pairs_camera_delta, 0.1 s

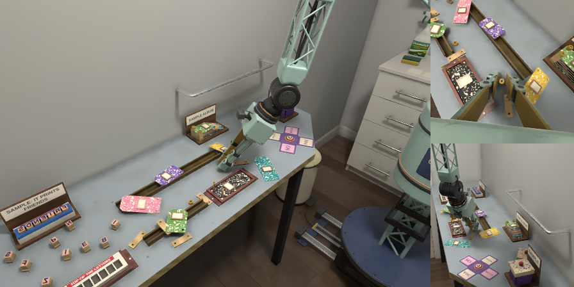R 35 68 1084, -55 68 50, 0 -59 81, 23. Camera 726, 1 -81 -59

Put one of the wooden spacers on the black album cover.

position x=+2 y=-7 z=-4
